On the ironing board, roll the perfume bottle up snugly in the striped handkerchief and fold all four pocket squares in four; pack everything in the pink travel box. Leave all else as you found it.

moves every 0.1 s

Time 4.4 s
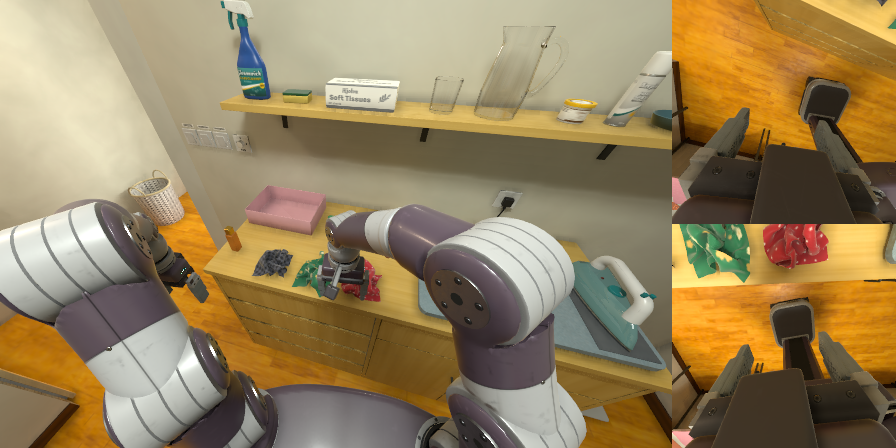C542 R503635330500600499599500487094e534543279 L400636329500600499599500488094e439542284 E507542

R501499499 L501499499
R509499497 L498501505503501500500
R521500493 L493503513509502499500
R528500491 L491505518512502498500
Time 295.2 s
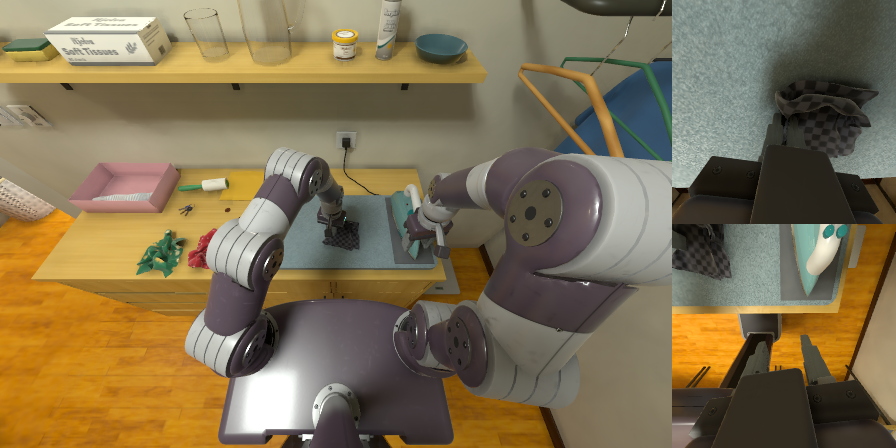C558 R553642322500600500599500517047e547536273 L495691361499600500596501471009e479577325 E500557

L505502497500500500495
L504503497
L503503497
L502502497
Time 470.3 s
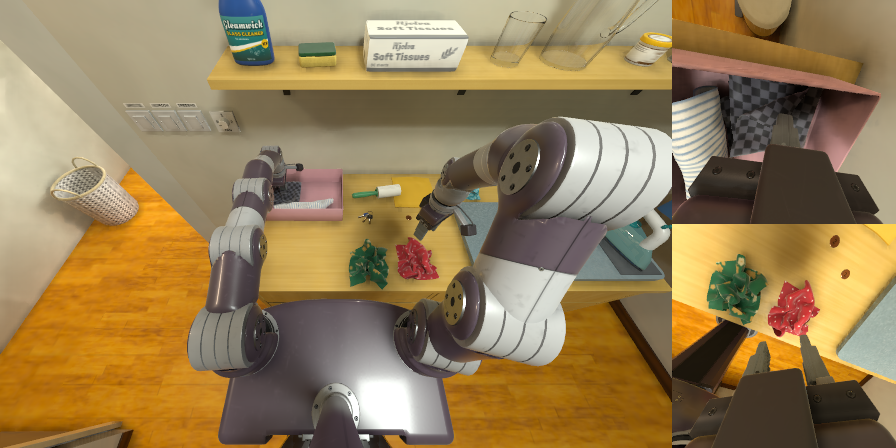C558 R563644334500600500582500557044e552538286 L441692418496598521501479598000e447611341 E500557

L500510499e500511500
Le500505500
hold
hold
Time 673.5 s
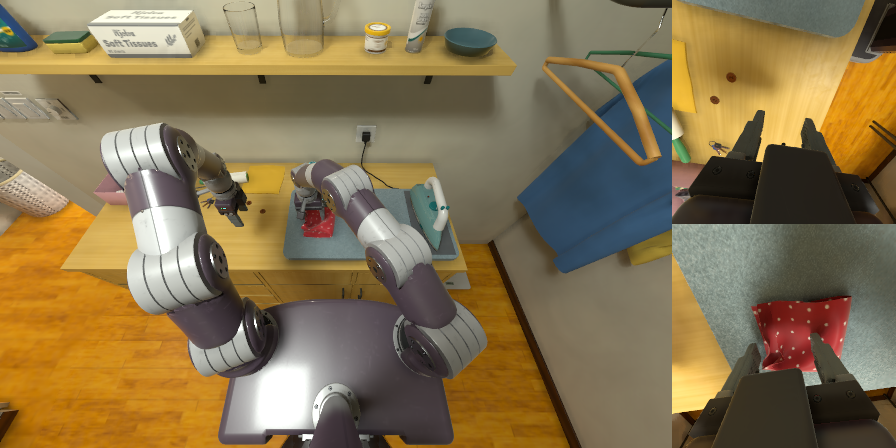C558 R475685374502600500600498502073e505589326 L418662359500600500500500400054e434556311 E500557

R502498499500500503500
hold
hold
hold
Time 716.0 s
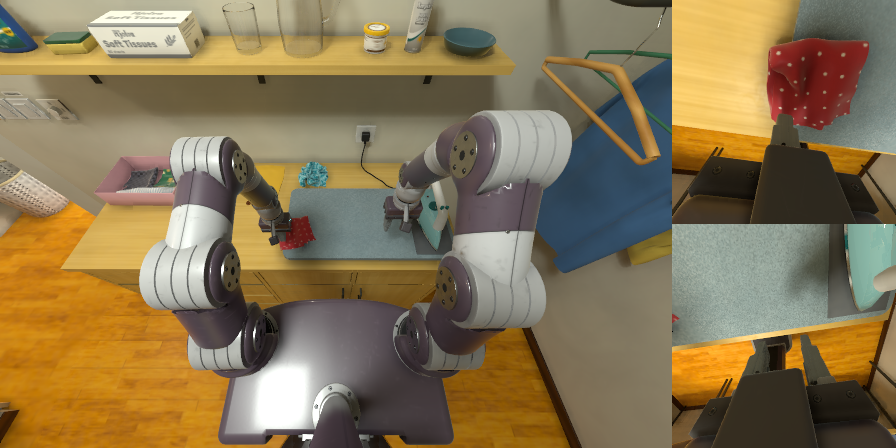C558 R545654344500600500600500502046e546543300 L451680350504600501600496500000e449562315 E500557

L495476511500500492500
L492477514500500492500
L491479514500500492500
L494487509
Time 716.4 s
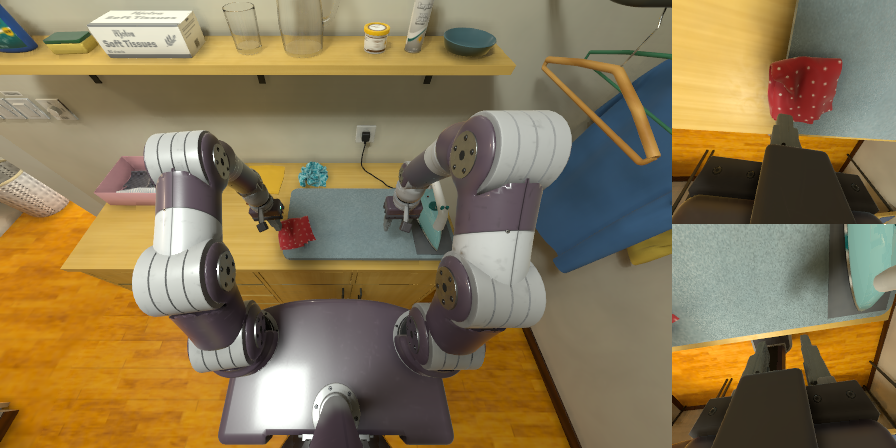C558 R545654344500600500600500502046e546543300 L448670356516599500599484500000e444558313 E500557

hold
L500499500500500500500
hold
L502500499
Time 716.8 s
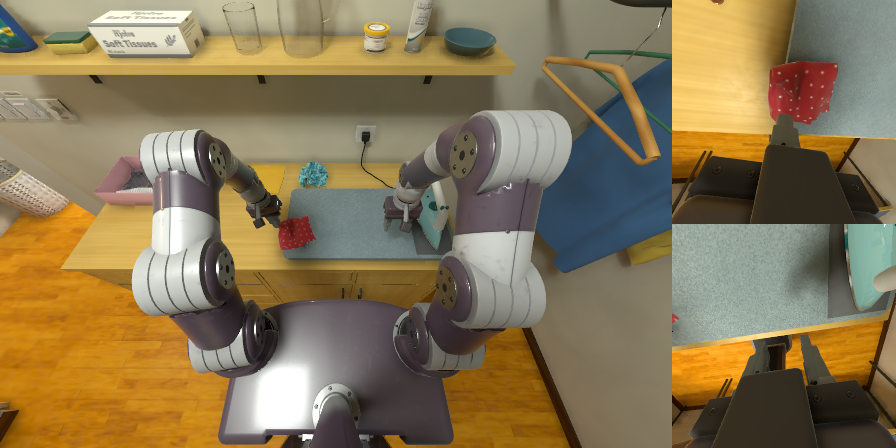C558 R545654344500600500600500502046e546543300 L447669357517599500599483500000e443558313 E500557

L511505500500500503500
L520510501500500506500
L524512502500500508500
L523512502500500508500
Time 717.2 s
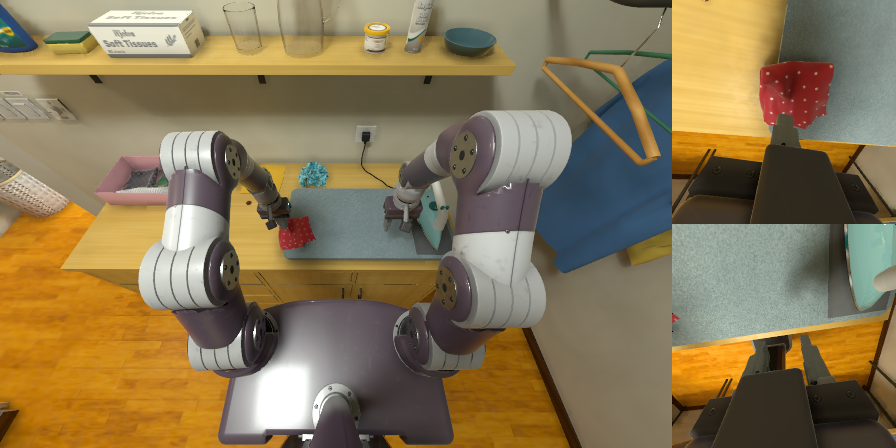C558 R545654344500600500600500502046e546543300 L454673357510600500600490500000e450560316 E500557

L520512501500500508500
L518513501500500507500
L516514500
L515515500
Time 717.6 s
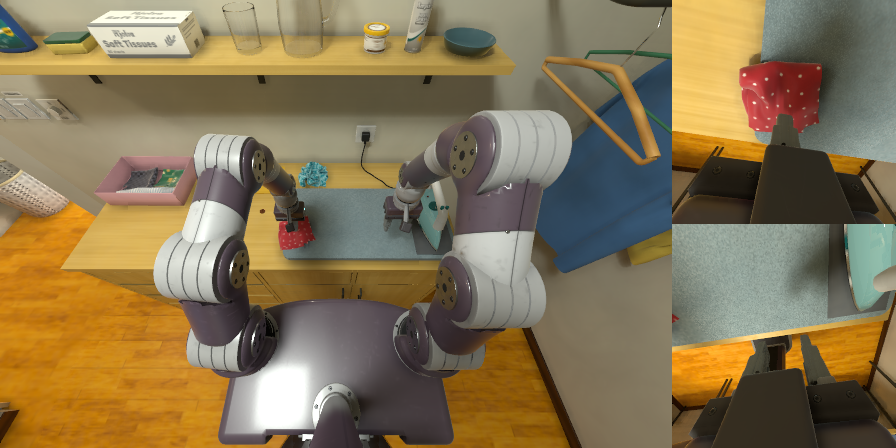C558 R545654344500600500600500502046e545543300 L462679358500600500600500500000e457564319 E500557

L513515500
L510514500
L505512500
L501511499
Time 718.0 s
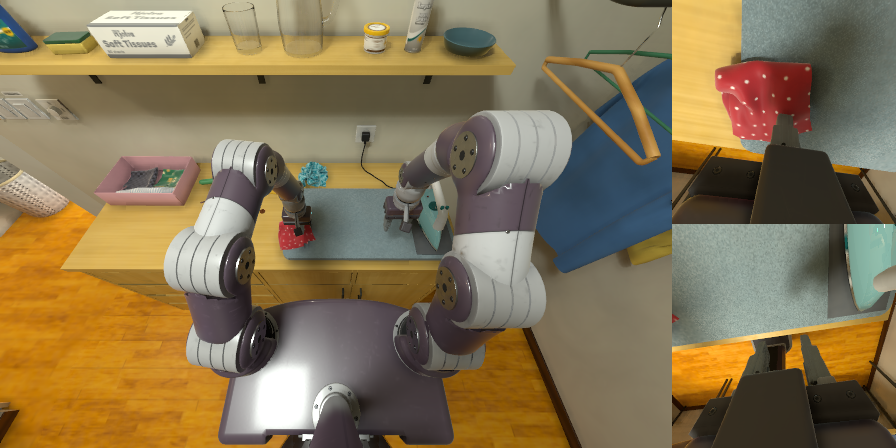C558 R545654344500600500600500502046e545543300 L466686358500600499600500500000e460569322 E500557

L500509499
L499507499
L499504499
hold
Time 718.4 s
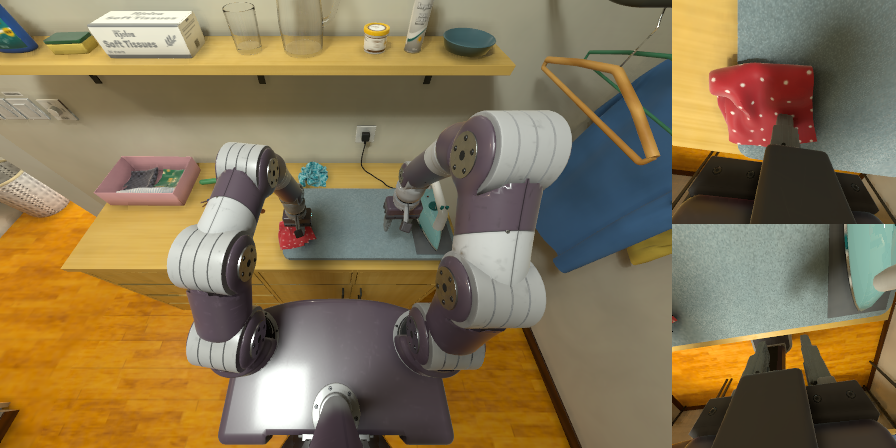C558 R545654344500600500600500502046e546543300 L466688359501600500600499500000e460571323 E500557

hold
L498505497
L497506496
L496507495
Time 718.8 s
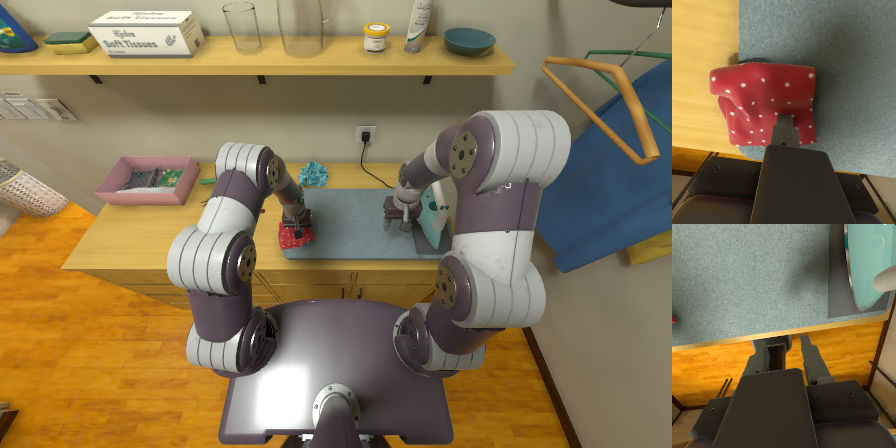C558 R545655344500600500600500502046e546543300 L466689358501600500600499500000e460572323 E500557

L496504497
L495501496
L495500496
L495501496
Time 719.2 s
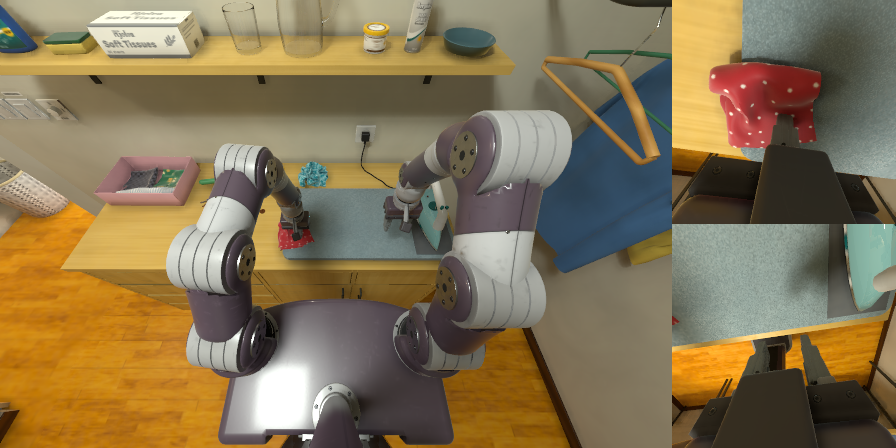C558 R545654344500600500600500502046e545543300 L464690357501600500600499500000e459572323 E500557

L495501497
L495501497
L495501496
L494501496500500501500
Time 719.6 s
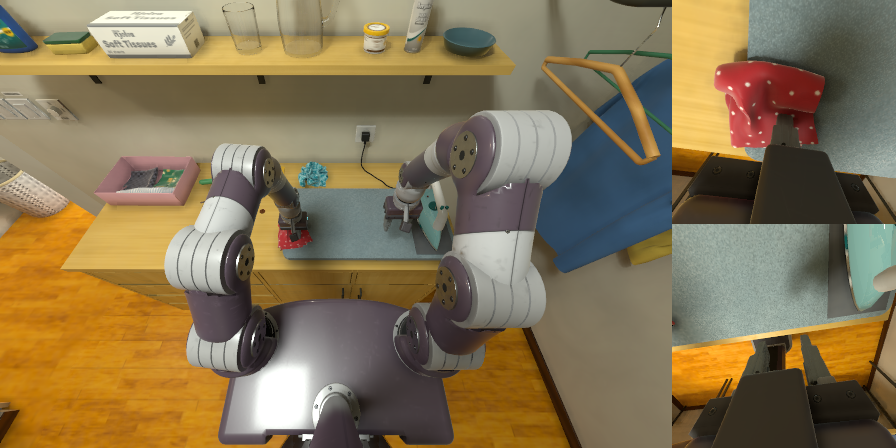C558 R545654344500600500600500502046e545543300 L462690357501600500600499500000e458572323 E500557

L494501496
L494501496
L495501496
L495501496
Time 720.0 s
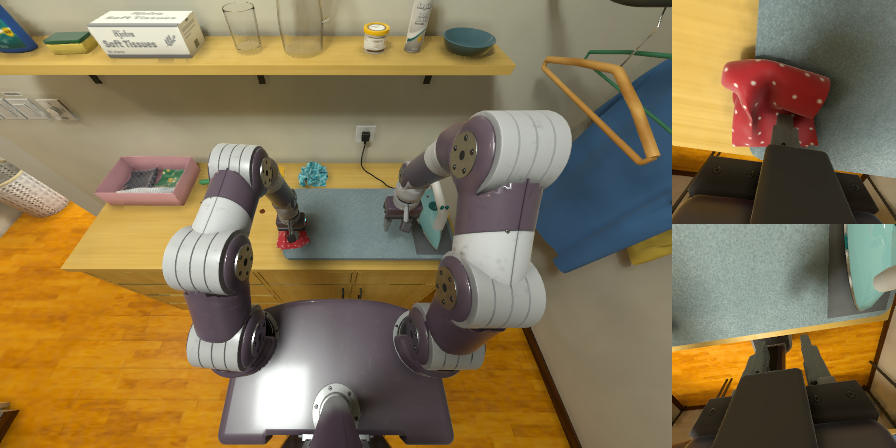C558 R545654344500600500600500502046e545543300 L460690356500600500600500500000e457571323 E500557

L495501496
hold
hold
hold
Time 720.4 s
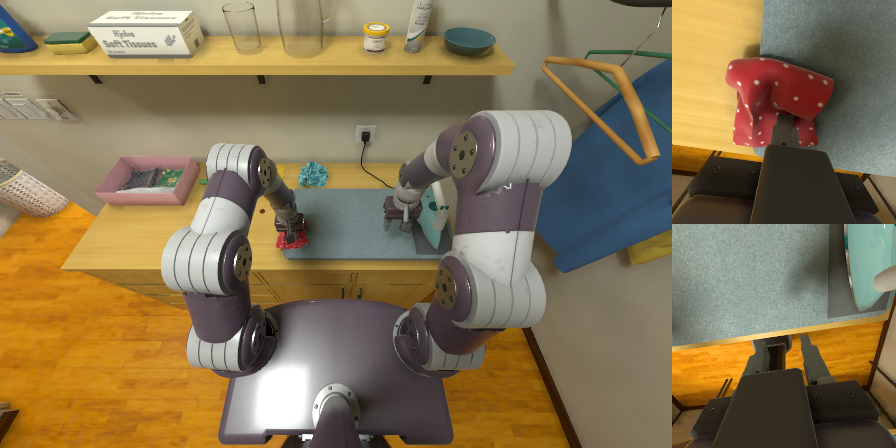C558 R545654344500600500600500502046e545543300 L459691355500600500600500500000e456571323 E500557

L499494498
L499487498
L499482499
L499482498499500500520
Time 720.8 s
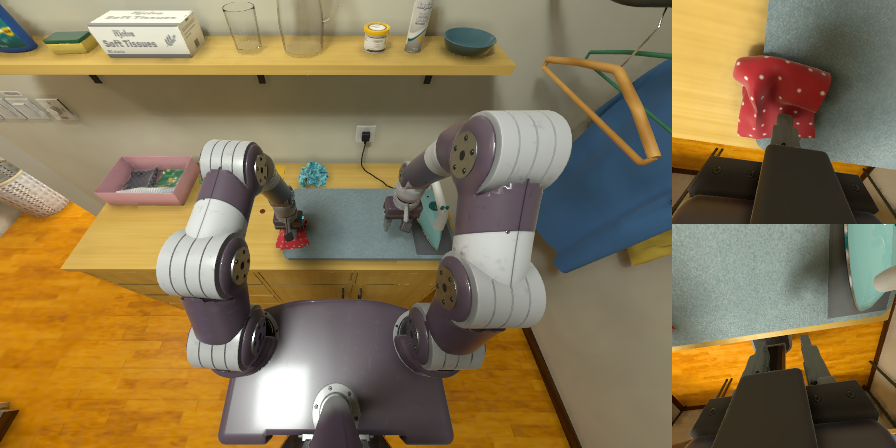C558 R545654344500600500600500502046e546543300 L459685355500600500600500500002e456568321 E500557

L498482499500500497500
L495483500500500493500
L489483502500500490500
L484483502500500490500
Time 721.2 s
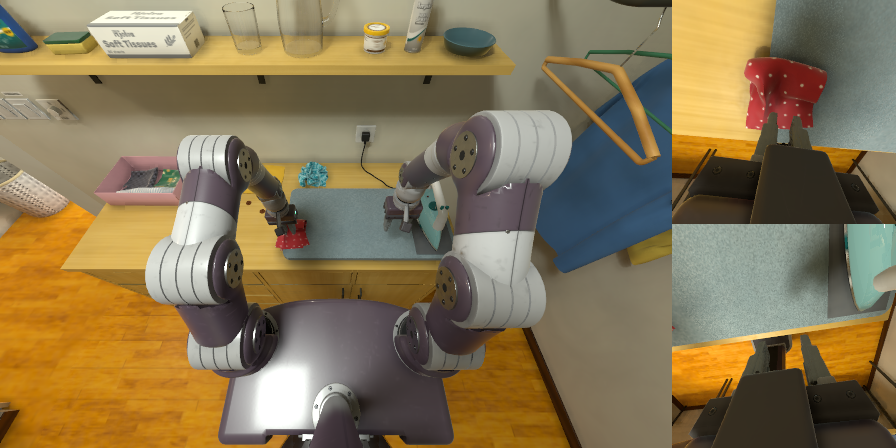C558 R545654344500600500600500502046e545543300 L456678355511599500599489500020e451563318 E500557

L478483503500500491500
L473483503500500491500
L469483503500500491500
L469485503500500491500
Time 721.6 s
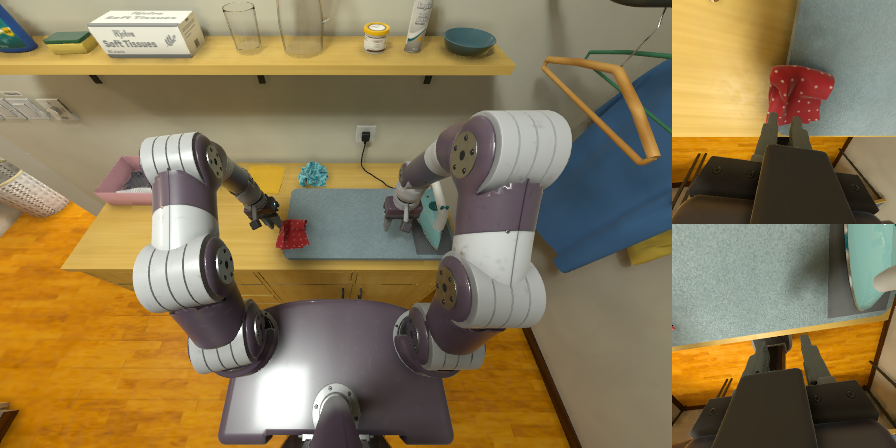C558 R545654344500600500600500502046e546543300 L444671357524597500597476500020e441561315 E500557

L480491502
L493497500500500498500
hold
hold
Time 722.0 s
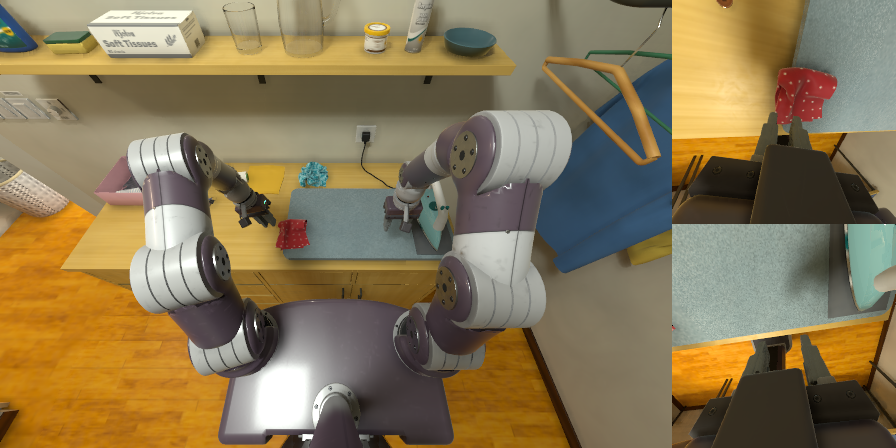C558 R545654344500600500600500502046e546543300 L441670358528596500596472500020e436561314 E500557

L501499499
hold
hold
Re500500500 Le499496506
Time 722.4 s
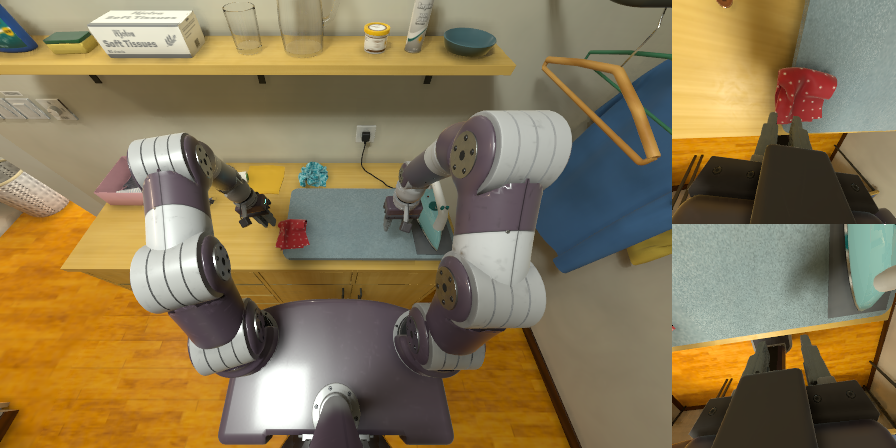C558 R545655344500600500600500502046e546543300 L441670358528596500596472500020e437561315 E500557

hold
hold
hold
hold
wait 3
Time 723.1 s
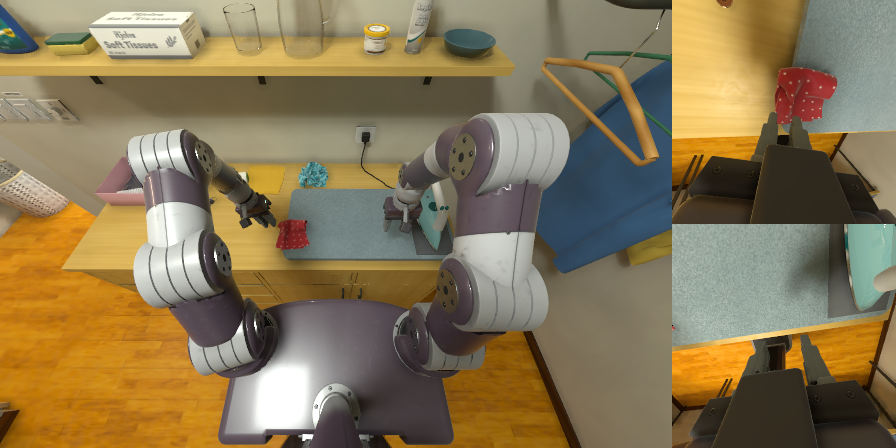C558 R545655344500600500600500502046e546544300 L441670358528596500596472500020e436561316 E500557

L500500499500500500536
L500502498500500498500
L500504498501500496500
L500504498501500495500
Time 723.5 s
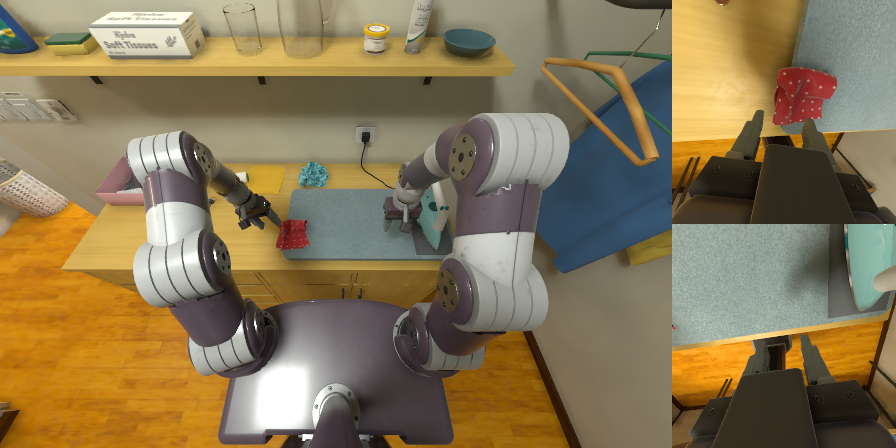C558 R545655344500600500600500502046e546544300 L441672357531595500595469500056e435562316 E500557

L500504498501499496500
L500504498501499496500
L500504497501500495500
L500504498501500495500
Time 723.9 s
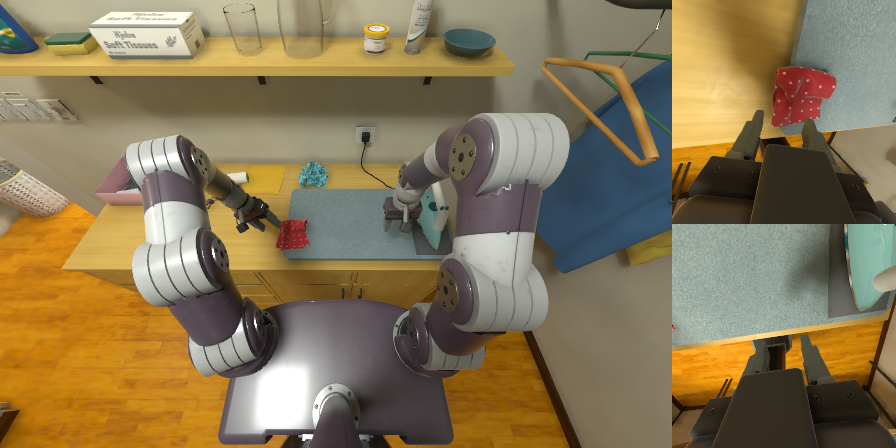C558 R545655344500600500600500502046e546544300 L441674357538593501593462500056e432564317 E500557

L500504498502499495500
L501504498502499495500
L501504497501500496500
L500504498501500496500
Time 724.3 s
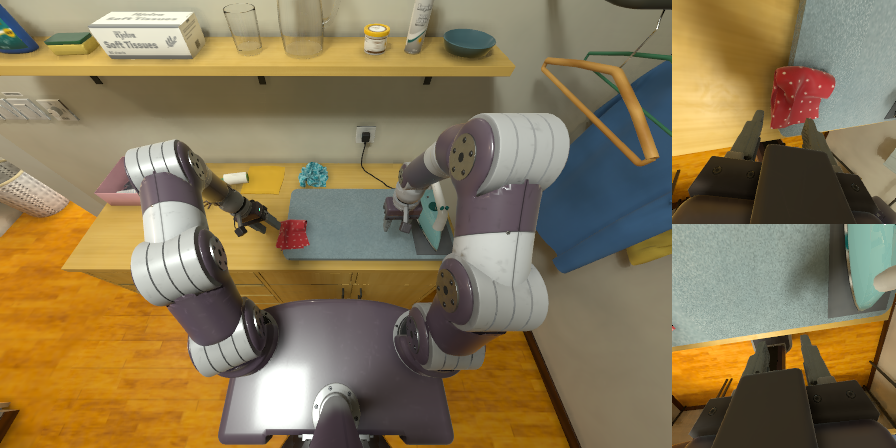C558 R545655344500600500600500502046e546544300 L441676356544590503590456500056e430567317 E500557

L500504498501499495500
L501504498501499495500
L501504498501500495500
L501504498501500495500
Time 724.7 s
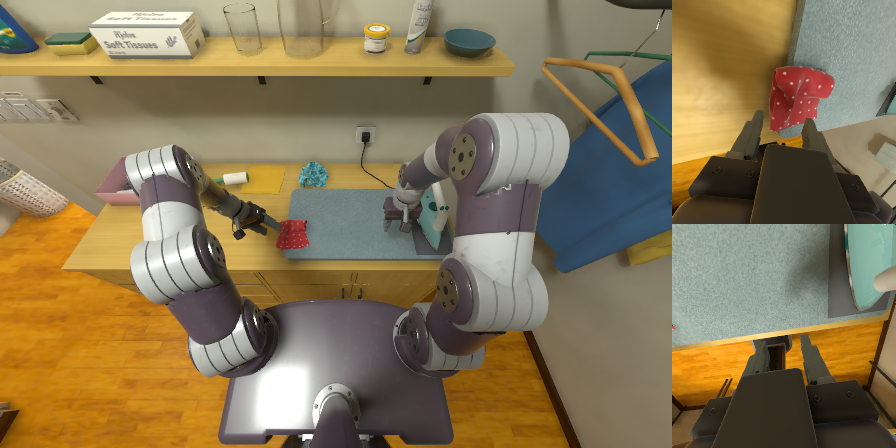C558 R545655344500600500600500502046e546544300 L441678356551586504586449500056e427570318 E500557

L501504498501500495500
L501504498501499495500
L501504498501499495500
L501504498501500496500
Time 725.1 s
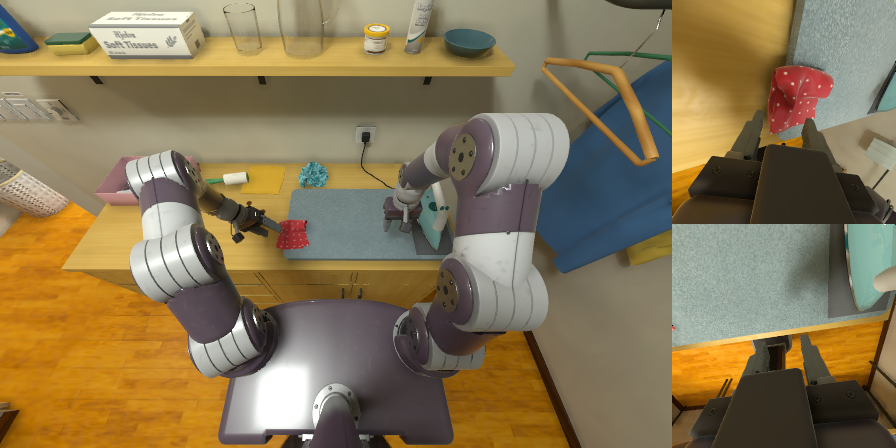C558 R545655344500600500600500502046e546544300 L441680355557582506582443500056e424573319 E500557

L501504498501500496500
L501504498501499495500
L501504499501499495500
L501505498501499496500
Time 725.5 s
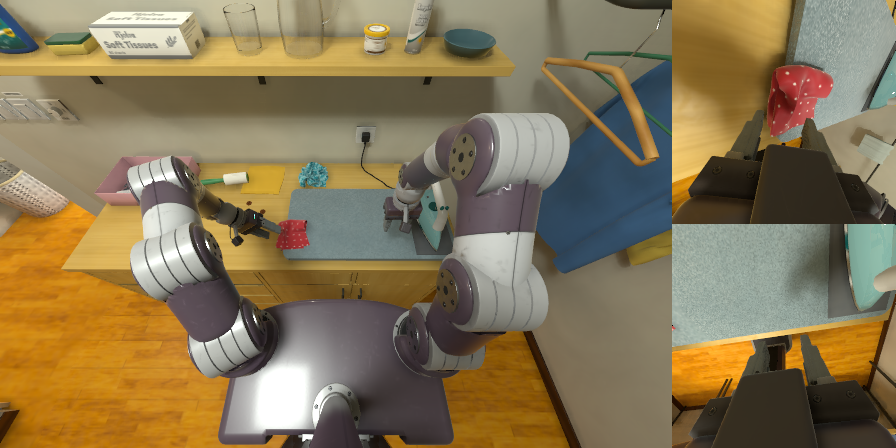C558 R545655344500600500600500502046e546544300 L442682355562578507578438500056e421577320 E500557

L501505498501499497500
L501504498501499496500
L501504499502499496500
L501504499502499497500
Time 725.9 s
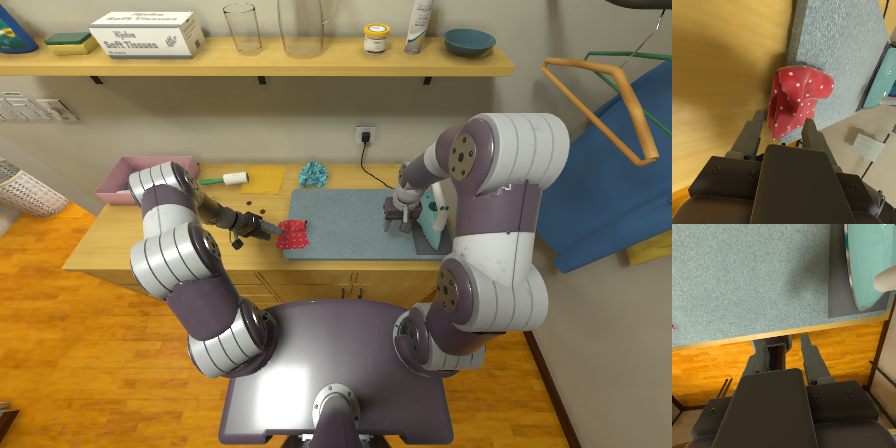C558 R545655344500600500600500502046e546544300 L442685355566574510575433500056e419581320 E500557

L502504499501499497500
L502504499501499496500
L501504499501499496500
L501504498501499496500
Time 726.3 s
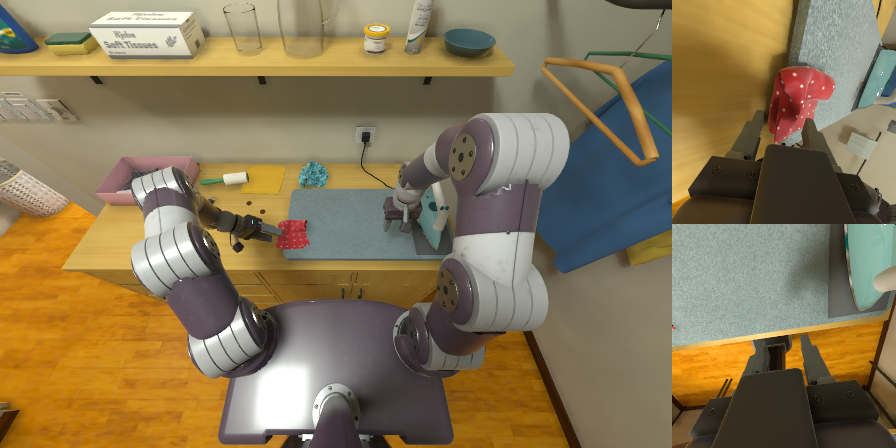C558 R545655344500600500600500502046e546544300 L442687355570570511571429500056e417584320 E500557

L501504499501499497500
L502504499501499496500
L502504498501499496500
L503505497501499497500
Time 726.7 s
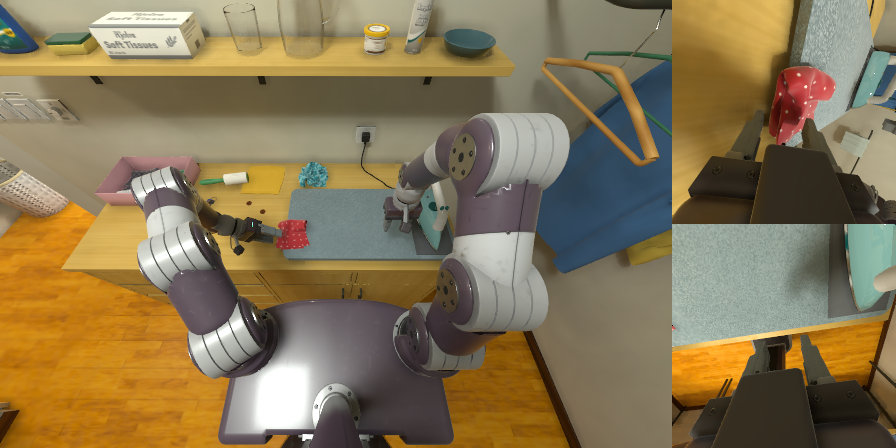C558 R545655344500600500600500502046e546544300 L443689354574566513567425500056e414587323 E500557

L503505497501499497500
hold
hold
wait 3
L501499499
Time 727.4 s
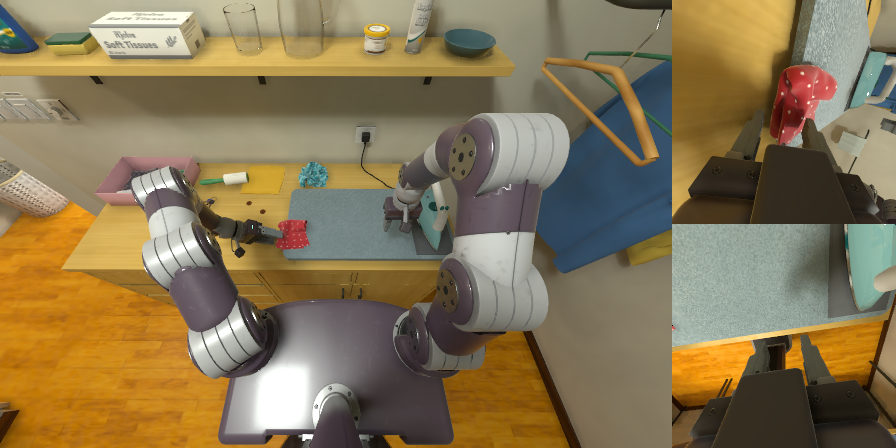C558 R545655344500600500600500502046e546544300 L443690354575564514565424500056e412588325 E500557

L503499499
L506500500
L507500500
L506500500
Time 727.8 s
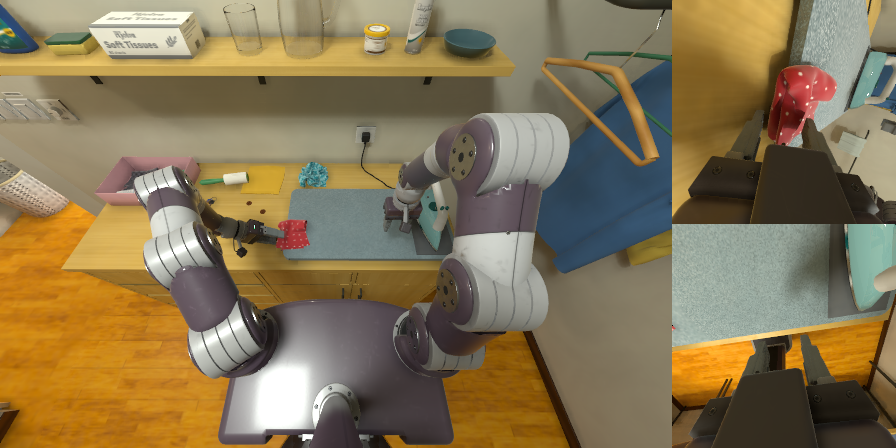C558 R545655344500600500600500502046e546544300 L445691354575564514565424500056e413588325 E500557

L506500500
L506500500
L506499500
Re500500500 L506499500e502498505
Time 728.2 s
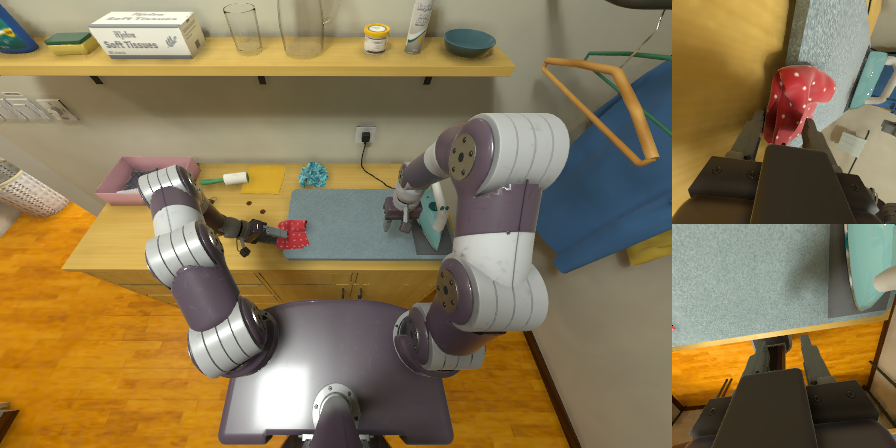C558 R545655344500600500600500502046e546544300 L448691355575564514565424500056e415588326 E500557

L506499499
L506499499
L506499499
L506499499
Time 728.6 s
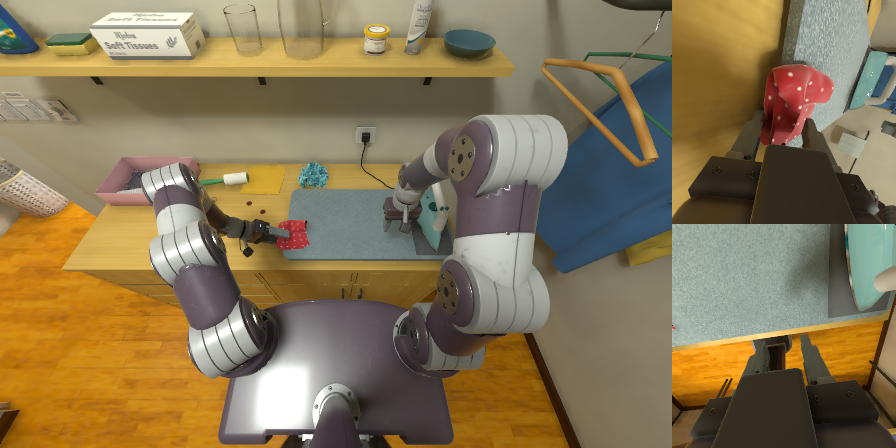C558 R545656344500600500600500502046e546544300 L450691355575564514565424500056e416588327 E500557

L506499499
L506499499
hold
hold
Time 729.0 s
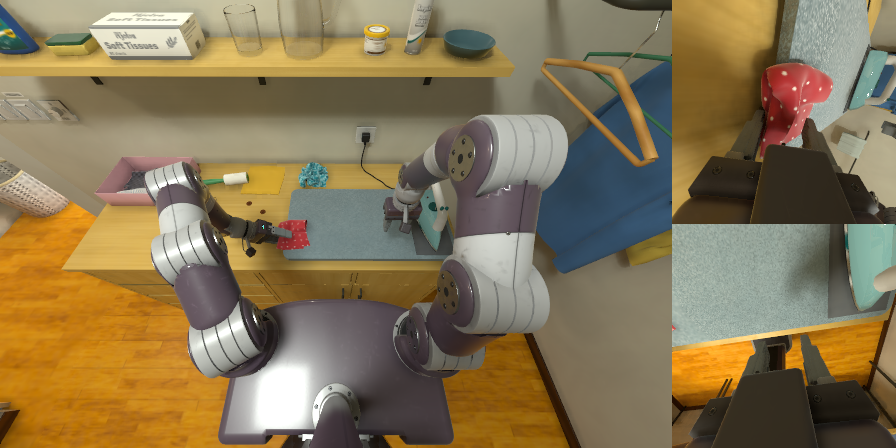C558 R545655344500600500600500502046e546544300 L452691355575564514565424500056e417588328 E500557

hold
hold
hold
L498497499500500500496
L496496500
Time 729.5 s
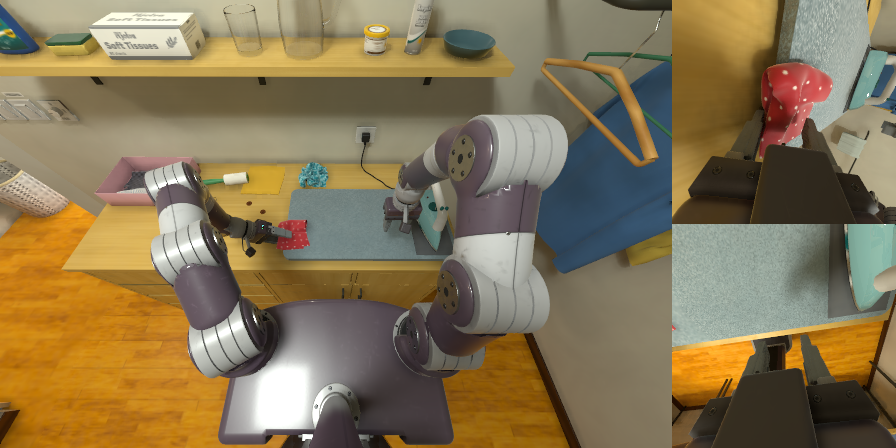C558 R545655344500600500600500502046e546544300 L451691355575564514565424500052e417588328 E500557

L496495500
L496495499500500499492
L496495499
L497496499
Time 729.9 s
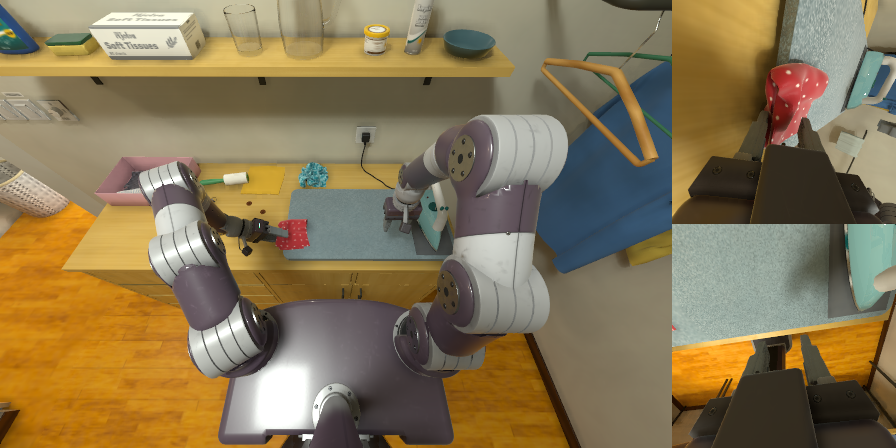C558 R545655344500600500600500502046e546544300 L449689355576564514564423500044e415587327 E500557

L498496499
L499496499500500500492
L501496499
hold
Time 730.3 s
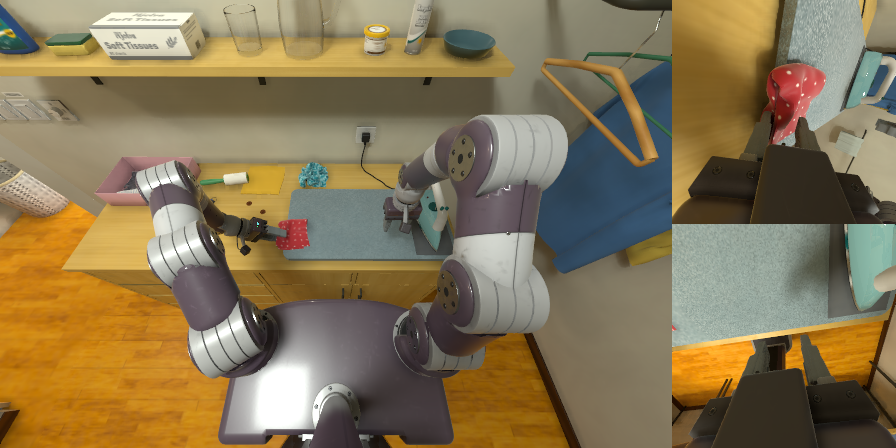C558 R545655344500600500600500502046e546544300 L449688355576564514564423501036e415586326 E500557

L502498499
L503498499500500500494
L503499499
L503500499
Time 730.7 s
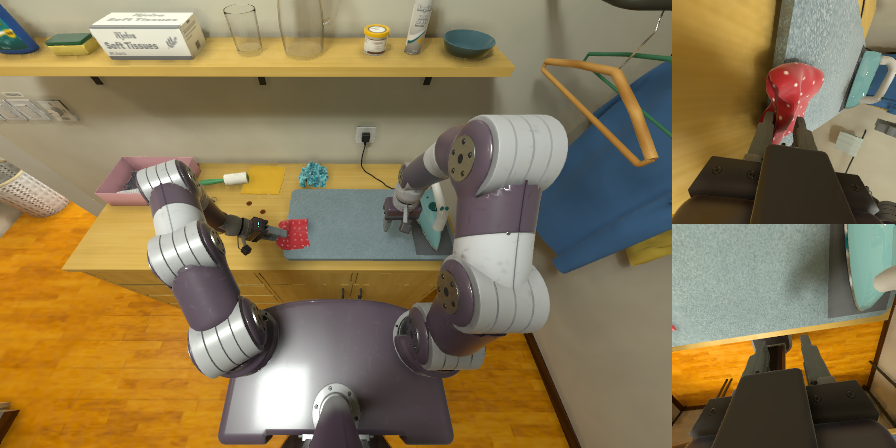C558 R545655344500600500600500502046e546544300 L450688355576564514564423501030e416585327 E500557

L503500499
L503500499
L502500500
hold
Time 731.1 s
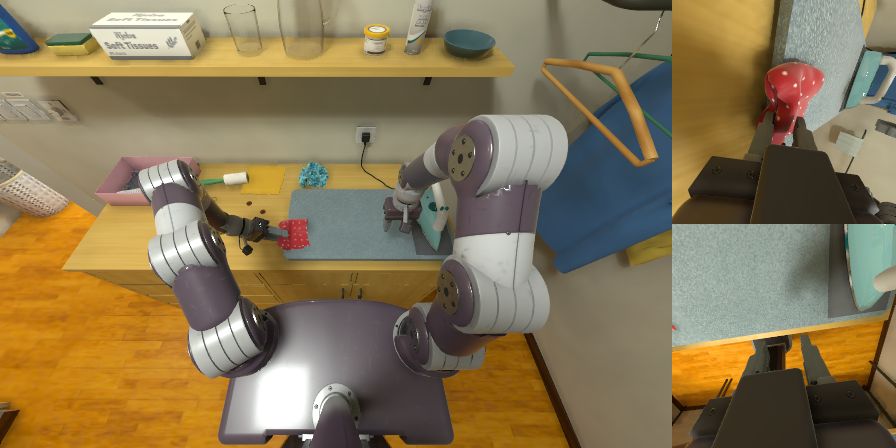C558 R545655344500600500600500502046e546544300 L450688355576564514564423501030e416586327 E500557

hold
hold
L495497499501500501510
L489494499501500502500
